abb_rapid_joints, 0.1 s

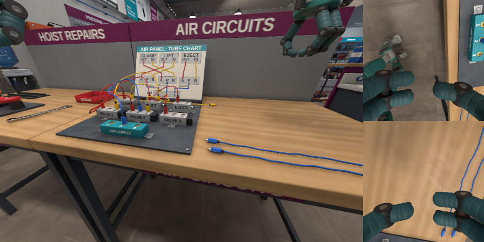R joints 112 62 -95 66 -70 92 21, 571 -318 1071, -2 -5 -100, -100 -7 2, 20, tips 0 -19 129, 12 18 131, -12 18 130. L joints 95 90 -66 123 -64 84 32, 362 243 1072, 0 -18 -98, 92 -39 8, 20, tips 0 19 129, 12 -18 130, -12 -18 131. Torso joints 474. Base. Head 0 26. Camera 200 0 1058, 90 0 -43, 0 -100 0
T_ROB_R: MoveAbsJ [112.0,62.0,-95.2,65.6,-70.4,91.5,20.6], vmax, fine, tool0;
T_ROB_R: g_MoveTo 20.2;
T_ROB_R: Set_thumb [0.0,-19.4,129.4];
T_ROB_R: Set_index [11.5,17.9,130.5];
T_ROB_R: Set_middle [-11.5,18.0,130.5];
T_ROB_L: MoveAbsJ [95.5,90.3,-65.9,123.1,-64.5,84.5,32.4], vmax, fine, tool0;
T_ROB_L: g_MoveTo 19.6;
T_ROB_L: Set_thumb [0.0,18.7,129.3];
T_ROB_L: Set_index [11.5,-17.9,130.2];
T_ROB_L: Set_middle [-11.5,-18.1,130.6];
Set_torso [474.3];
Set_base [0.0,0.0,0.0];
Set_head [0.1,25.8];

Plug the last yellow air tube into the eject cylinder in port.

T_ROB_R: MoveAbsJ [111.9,60.6,-96.1,61.7,-72.2,93.2,17.6], vmax, fine, tool0;
T_ROB_R: g_MoveTo 20.6;
T_ROB_R: Set_thumb [0.0,-20.1,129.2];
T_ROB_R: Set_index [11.5,18.1,130.5];
T_ROB_R: Set_middle [-11.5,17.9,130.5];
T_ROB_L: MoveAbsJ [95.4,90.2,-65.9,123.0,-64.4,84.5,32.5], vmax, fine, tool0;
T_ROB_L: g_MoveTo 19.3;
T_ROB_L: Set_thumb [0.0,19.1,129.4];
T_ROB_L: Set_index [11.5,-17.6,130.2];
T_ROB_L: Set_middle [-11.5,-18.2,130.5];
Set_base [-0.2,-0.1,0.0];
